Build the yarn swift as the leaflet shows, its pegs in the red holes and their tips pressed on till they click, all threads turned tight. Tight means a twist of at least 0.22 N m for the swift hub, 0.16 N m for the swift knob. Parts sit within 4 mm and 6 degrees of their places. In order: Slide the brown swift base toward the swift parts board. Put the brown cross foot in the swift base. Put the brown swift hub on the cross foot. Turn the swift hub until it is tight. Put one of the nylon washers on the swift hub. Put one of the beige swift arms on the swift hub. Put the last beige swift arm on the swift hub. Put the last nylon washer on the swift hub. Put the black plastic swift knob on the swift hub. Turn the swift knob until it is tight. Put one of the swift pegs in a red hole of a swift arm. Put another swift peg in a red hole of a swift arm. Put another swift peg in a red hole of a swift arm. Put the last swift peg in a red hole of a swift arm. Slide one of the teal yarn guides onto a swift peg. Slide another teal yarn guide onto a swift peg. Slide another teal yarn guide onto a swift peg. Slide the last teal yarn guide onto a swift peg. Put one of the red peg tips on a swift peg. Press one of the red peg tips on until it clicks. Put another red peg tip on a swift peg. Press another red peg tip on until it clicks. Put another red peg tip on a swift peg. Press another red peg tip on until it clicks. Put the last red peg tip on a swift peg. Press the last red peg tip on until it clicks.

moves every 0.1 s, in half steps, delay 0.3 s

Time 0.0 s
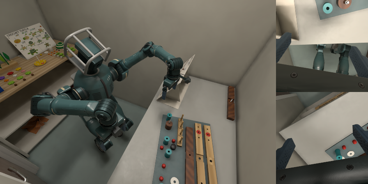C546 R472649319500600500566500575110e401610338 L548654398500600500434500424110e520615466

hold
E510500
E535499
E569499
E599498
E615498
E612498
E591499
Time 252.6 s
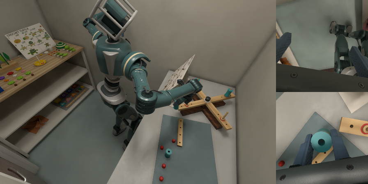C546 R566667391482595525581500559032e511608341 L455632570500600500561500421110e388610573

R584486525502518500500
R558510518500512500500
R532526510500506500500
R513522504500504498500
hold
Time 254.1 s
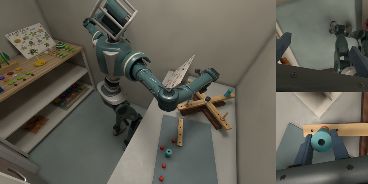C546 R587664405486595529590500544032e532611347 L455632570500600500561500421110e388610573

R500512500
R500514500
R500514500
R500512500
R500508500
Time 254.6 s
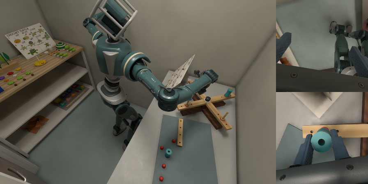C546 R587667405486595529590500544032e532611347 L455632570500600500561500421110e388610573

hold
hold
hold
R500520500
R500542500
R500552500
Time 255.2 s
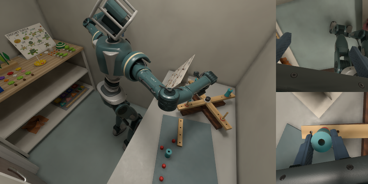C546 R587669405486595529590500544032e532611347 L455632570500600500561500421110e388610573

R500552498
R500542498
R498528500500500500515
R500514500
R500504500
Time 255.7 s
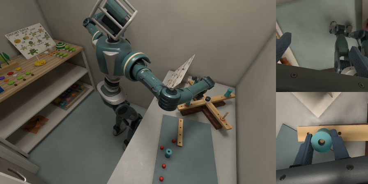C546 R587679404486595529590500544032e533611348 L455632570500600500561500421110e388610573

hold
hold
hold
R500474500e493508495
R500448500e489504494
R500438498
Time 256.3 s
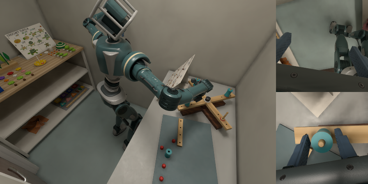C546 R587683404486595529590500544047e534612348 L455632570500600500561500421110e388610573

R495442493
R485452474
R472466448500498500500
R459478420500496500500
R450488401500496500500e419484478
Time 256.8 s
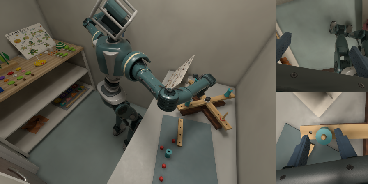C546 R587671404486595529590500544047e532612347 L455632570500600500561500421110e388610573

R446496394500494500500
R446504392500494500500
R446510392500494500500
R446514392
R446520394498496500500e441502499
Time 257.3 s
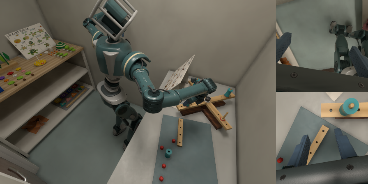C546 R574665379485595528588499547047e508606341 L455632570500600500561500421110e388610573

R446524394498494500500e449508499
R447530398500494500500e462508501
R447536398500494500500e468508502
R449546399e476516500
R454556405498496500500e486522499
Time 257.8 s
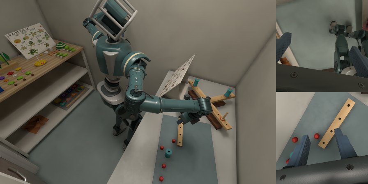C546 R560669353485595527586499551047e495606340 L455632570500600500561500421110e388610573

R461568418498496500500e497530496
R470576436498496500500e506532497
R483568462e509532496
R492552481
R499528494
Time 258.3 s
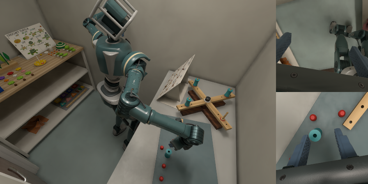C546 R547683326483595527584500554047e489612340 L455632570500600500561500421110e388610573

R500510498
hold
hold
R494512513
R488526525
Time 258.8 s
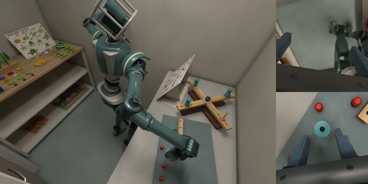C546 R544694321483595526584500555047e491617340 L455632570500600500561500421110e388610573

R489534518
R495536507
R500536502
R500532502
R500520500
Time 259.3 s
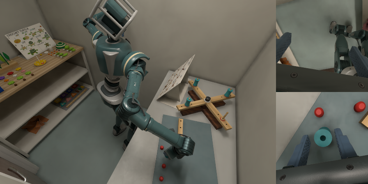C546 R542700324483595526584500555047e489618340 L455632570500600500561500421110e388610573

hold
hold
R500498500500500498477
hold
R500500500500500500500
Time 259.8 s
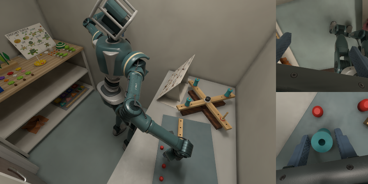C546 R542705324483595526584500555047e491621340 L455632570500600500561500421110e388610573

hold
hold
hold
hold
R500500500500500500504
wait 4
R505482503500502500500
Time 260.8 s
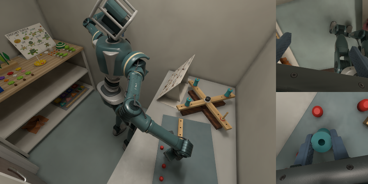C546 R542705324483595526584500555031e491621340 L455632570500600500561500421110e388610573

R514462508500504500500
R536448518500512500500e510486498
R560442530500522500500
R578442537500528502500
R585444542500532502500
R591446542500532500500
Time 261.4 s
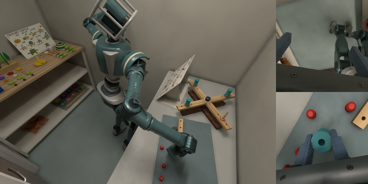C546 R548697327485595527587500549031e491618340 L455632570500600500561500421110e388610573

R591448544500532500500e551498501
R591452544500534500500
R593454544500534500500
R593454544500534500500
R595456544500534500500
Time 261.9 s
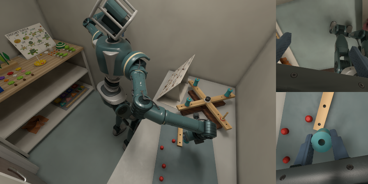C546 R572682339493595530598501521031e503614339 L455632570500600500561500421110e388610573

R595458544500534500500
R593460544500534500500
R593462544500536498500e565510521
R597464543500536498500e572514528
R597466543500536500500e577516535
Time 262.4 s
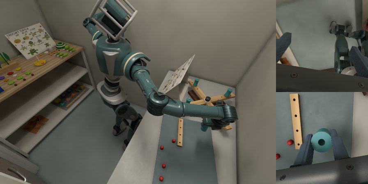C546 R598670351502595531599501489031e520613342 L455632570500600500561500421110e388610573

R595470544498534500500
R593476542498534498500
R586486539500532498500
R564502527500522500500
R540512517500514500500
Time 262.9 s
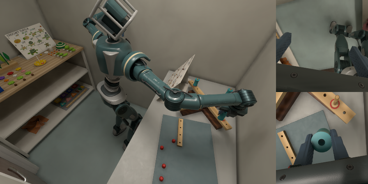C546 R624661363513595528591501458031e540616351 L455632570500600500561500421110e388610573

R518510507
R504504501
hold
hold
R506500513
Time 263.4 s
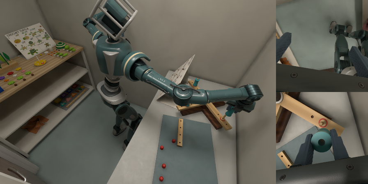C546 R636662368517595526583500444031e553619361 L455632570500600500561500421110e388610573

R513500526
R515506528
R512510522
R506510511
R503506504
R500508502
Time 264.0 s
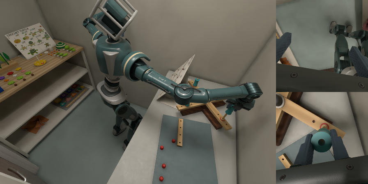C546 R638663373517595526583500444031e555620363 L455632570500600500561500421110e388610573

R500510502
R500512500
R500512498
R500514498
R500514500
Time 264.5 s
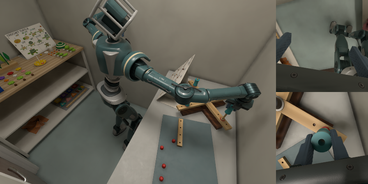C546 R639665374517595526583500444031e555620363 L455632570500600500561500421110e388610573

hold
hold
hold
R502520500
R502542500
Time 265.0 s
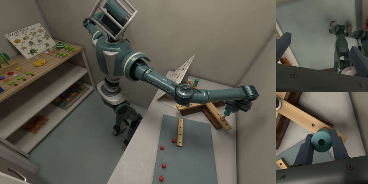C546 R639668374517595526583500444031e555621363 L455632570500600500561500421110e388610573

R504554501
R506552501
R506542501
R504528499500500500516
R502514500
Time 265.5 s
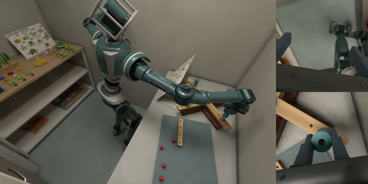C546 R640676374517595526583500444031e555622363 L455632570500600500561500421110e388610573

hold
hold
hold
hold
R500470500
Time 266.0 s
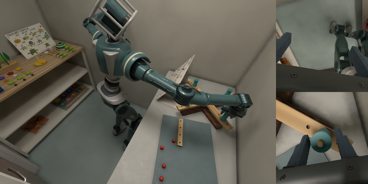C546 R641683374517595526583500444047e557624365 L455632570500600500561500421110e388610573

R498442500
R496436499500502500500
R491446496498504500489
R469464485495510505500
R438484475489520508500
R412502463486528513500
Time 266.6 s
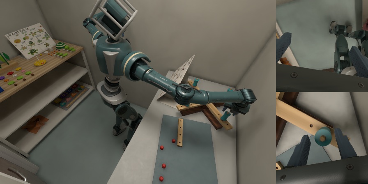C546 R640673374517595526583500444047e556622364 L455632570500600500561500421110e388610573

R394512456484532515500e418472440
R390518455485536519500
R388524455485536519500
R389528457487536521500
R387528458490536522500
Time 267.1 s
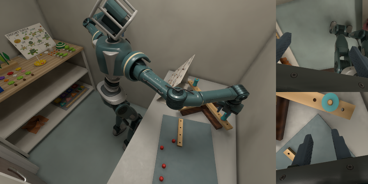C546 R623669367513598512570500429036e541616351 L455632570500600500561500421110e388610573

R387528458490534522500e436476481
R389530459490534522500e441478486
R389532459492536524500e443480490
R389534461494534523500
R390536463496534523500
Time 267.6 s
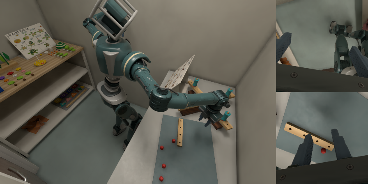C546 R592676355497600499542500409036e521607343 L455632570500600500561500421110e388610573

R392536465496534523500
R394538464498534523500e463490499
R394542464500534524500e465496498
R399546468502532522500e473500499
R408548472502528520500e484502499
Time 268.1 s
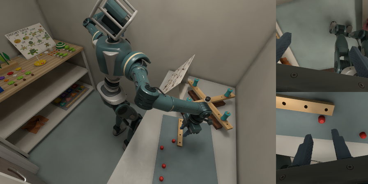C546 R562685344476597497510500401036e507601342 L455632570500600500561500421110e388610573

R433546480501522514500e493510497
R459538487500514510500e499516496
R483522495e504512497
R496508499e504504499
Re500500500
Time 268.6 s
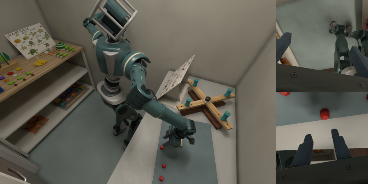C546 R536697336459591508482500402036e500602341 L455632570500600500561500421110e388610573

hold
R502502498
R503518495
R503536495
R503542495
R503540495
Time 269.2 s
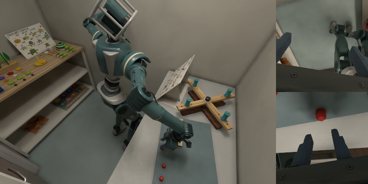C546 R534700335457590508480500402036e501603341 L455632570500600500561500421110e388610573

R502534498
R500526500
R500514500
hold
hold
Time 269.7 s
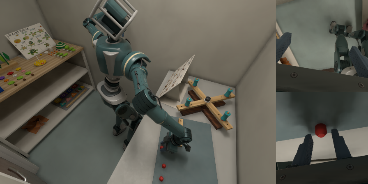C546 R535710334457590509480500402036e506608340 L455632570500600500561500421110e388610573

R500500500500500500476
hold
hold
hold
hold
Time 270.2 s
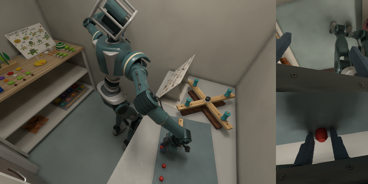C546 R535712334457590508480500402027e507609340 L455632570500600500561500421110e388610573

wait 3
R503480506500502500500
R509460517
R524446542500504500500e488480502
R541440568500508500500e496484503
R552438586500510502500e511486504
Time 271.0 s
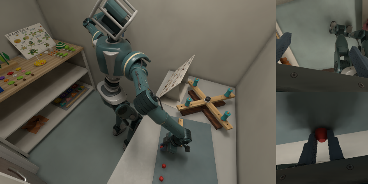C546 R535709335457590509480500402021e506607341 L455632570500600500561500421110e388610573

R556440596500512502500e523494504
R559444599500512502500e529500503
R559446601502512500500e535504504
R561448603502512500500e542510505
R561448603500512502500e554516508
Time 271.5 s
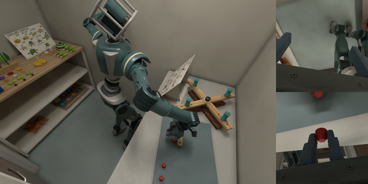C546 R546695353458590511473499404021e508604341 L455632570500600500561500421110e388610573

R561450603500512502500e561522511
R562452605500514500500e566524516
R561454603500514500500e571528522
R563456602500512500500e578536528
R566460604502512500500
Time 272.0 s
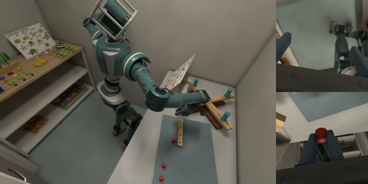C546 R563681382459590516462499408021e521607343 L455632570500600500561500421110e388610573

R564462606500512500500
R564464606500514500500
R564464606500514498500
R564468606500514498500
R566474608500512500500
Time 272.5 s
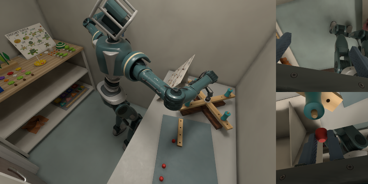C546 R581669410461590521451500413021e543616353 L455632570500600500561500421110e388610573

R569480609502512500500
R567488612500514498500
R562504605500514498500
R555522592502512498500e538502587
R539538560e521506557
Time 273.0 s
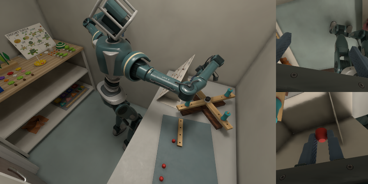C546 R600661443464590527440500420021e568625381 L455632570500600500561500421110e388610573

R522542531500504498500
R508530509
R502512502
hold
hold
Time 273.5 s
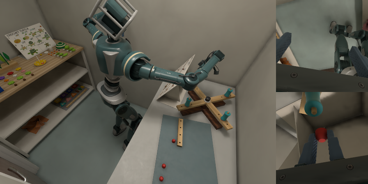C546 R611667460467590529434500425021e573627395 L455632570500600500561500421110e388610573

R512502490
R523504482
R525508481
R520514486
R511514492
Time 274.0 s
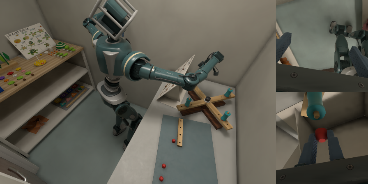C546 R612669460467590529434500425021e573628395 L455632570500600500561500421110e388610573

R504510497
R500510502498500498500
R499512504496500499500
R499512506496500499500
R499512504496500499500
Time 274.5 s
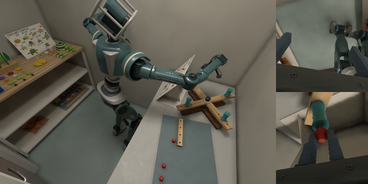C546 R616672456467590529434500425021e573628397 L455632570500600500561500421110e388610573

R498512502496500499500
R498510500
R500508500
hold
hold
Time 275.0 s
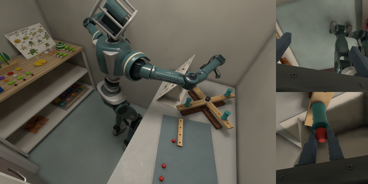C546 R616675457468591525434498425021e574629398 L455632570500600500561500421110e388610573

hold
R502498498
R501492496504500501500
R501490496507500503500
R501490496507500503510
R502492498
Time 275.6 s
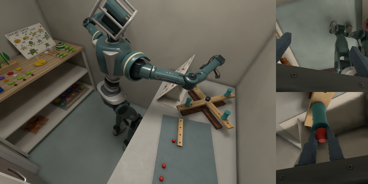C546 R616675457468591525434498425021e574629398 L455632570500600500561500421110e388610573

R500496498
hold
R500498500
R500486500
R500474500500500498500
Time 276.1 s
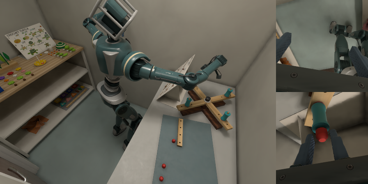C546 R616673456467590529434500425031e573629397 L455632570500600500561500421110e388610573

R500480500495500493500
R500494500487500486500
R502500500482500479500
R504500497479502475500
R503500495477502474500
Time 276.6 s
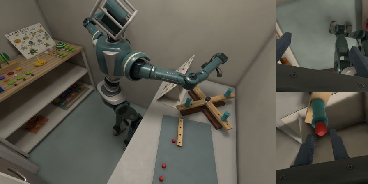C546 R616670456470592526434500425031e573627396 L455632570500600500561500421110e388610573

R502500498477500474500
R502500500479500475500
R502498498482500481500
R502498498490500490500
hold
